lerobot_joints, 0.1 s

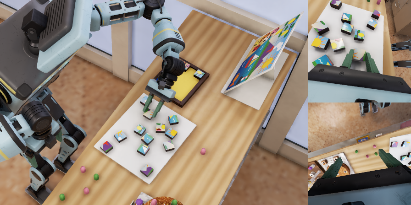R joints 153 58 -92 127 -59 100 -109, 357 -244 224, 0 0 -100, 0 100 0, 110. L joints 114 64 -95 108 -55 53 -62, 478 196 40, -1 -72 -69, -100 0 1, 35. Torso joints 381. Base. Camera 1023 -700 1579, -29 50 -81, 82 57 5
{"right_j1.pos": 152.5, "right_j2.pos": 58.3, "right_j3.pos": -91.8, "right_j4.pos": 127.0, "right_j5.pos": -59.4, "right_j6.pos": 100.3, "right_j7.pos": -108.7, "right_grip.pos": 100, "left_j1.pos": 113.5, "left_j2.pos": 63.8, "left_j3.pos": -95.0, "left_j4.pos": 107.8, "left_j5.pos": -54.9, "left_j6.pos": 53.1, "left_j7.pos": -62.0, "left_grip.pos": 32, "t1.pos": 380.6, "forward.pos": 0.0, "left.pos": 0.0, "turn_left.pos": 0.0}

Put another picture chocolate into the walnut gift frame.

{"right_j1.pos": 152.5, "right_j2.pos": 58.3, "right_j3.pos": -91.8, "right_j4.pos": 127.0, "right_j5.pos": -59.5, "right_j6.pos": 100.3, "right_j7.pos": -108.8, "right_grip.pos": 100, "left_j1.pos": 110.7, "left_j2.pos": 64.2, "left_j3.pos": -94.1, "left_j4.pos": 106.8, "left_j5.pos": -52.3, "left_j6.pos": 51.6, "left_j7.pos": -65.8, "left_grip.pos": 28, "t1.pos": 380.7, "forward.pos": 0.0, "left.pos": 0.1, "turn_left.pos": 0.0}
